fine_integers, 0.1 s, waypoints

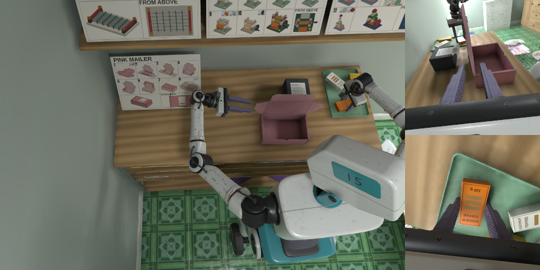R 556 -409 822, 3 -18 -98, 99 14 0, 52. L 547 137 954, -13 -94 -30, -99 14 0, 34. Base. Camera -40 438 2203, 35 -5 -93, -13 -99 0
55620,-40873,82183,19633,22679,-1719,5151,54697,13681,95435,13144,-15098,9610,3396,0,0,0

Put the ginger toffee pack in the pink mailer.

55621,-40873,83182,19665,22741,-1776,3946,54695,13669,95415,13162,-15208,9626,3396,0,-4,4
